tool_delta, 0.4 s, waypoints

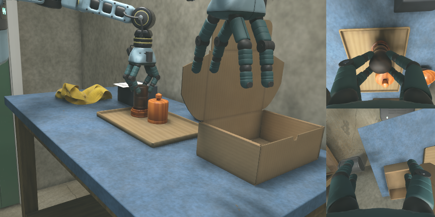R 105 61 473, 0 100 0, -42 0 91, 112, tips 19 -66 131, 19 66 131, -19 66 131, -19 -66 131. L -61 197 977, 0 100 0, 82 0 58, 23, tips 21 18 129, 19 -21 130, -19 -21 130, -19 21 130. Base. Camera 294, 1 26 97, 100 -5 0

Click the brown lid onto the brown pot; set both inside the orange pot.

R500500500 L501500522500499500485t498473486i502542473m500542474r500458474
